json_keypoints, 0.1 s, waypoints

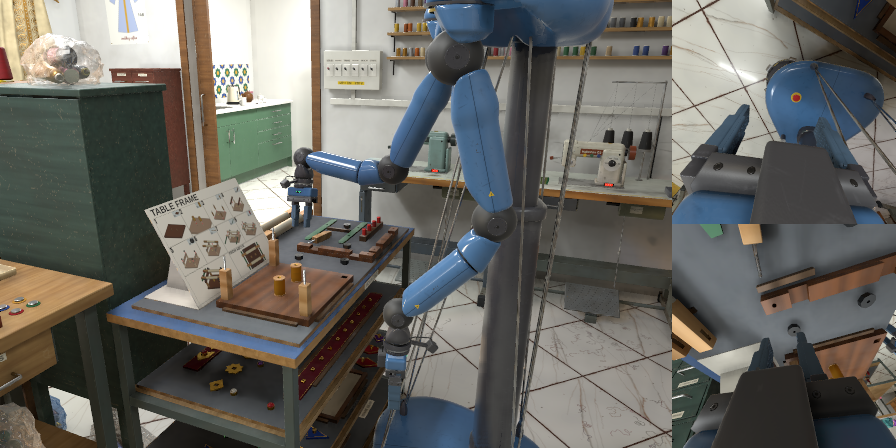R 527 -291 899, 2 26 -96, -94 33 7, 36. L 176 216 623, 0 0 -100, 0 -100 0, 94. Base. Camera 154 1357 1436, 14 -94 -30, -99 -15 0
{"right": {"points": [525.0, -322.5, 1015.0, 553.3, -300.3, 897.2, 500.8, -281.7, 901.3]}, "left": {"points": [175.4, 216.5, 742.9, 175.7, 159.2, 623.1, 175.9, 273.2, 622.8]}, "base": [0.0, 0.0, 0.000]}

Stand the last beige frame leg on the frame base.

{"right": {"points": [523.8, -340.6, 1012.1, 540.2, -352.6, 890.6, 488.4, -332.0, 894.3]}, "left": {"points": [175.2, 216.4, 743.2, 175.5, 159.2, 623.3, 175.7, 273.2, 623.1]}, "base": [0.3, 0.2, 0.001]}
